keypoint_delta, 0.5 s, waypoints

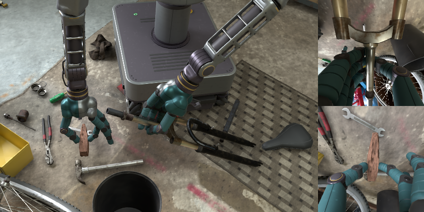R -258 1309 900, 1 97 -24, 98 4 21, 30, tips 0 -24 231, 37 124 232, 0 34 234, -37 124 232. L 44 1112 827, -47 86 -19, 19 -11 -98, 0, tips 0 12 231, 37 -5 234, 0 -11 235, -37 -4 234. Camera 1402, 5 76 65, 100 -7 0

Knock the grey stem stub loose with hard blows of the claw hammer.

R429502499516501504488499498t500517494i500500500m500471490r500500500 L501496500500500499500500499t500482492i500505497m500510496r500510495
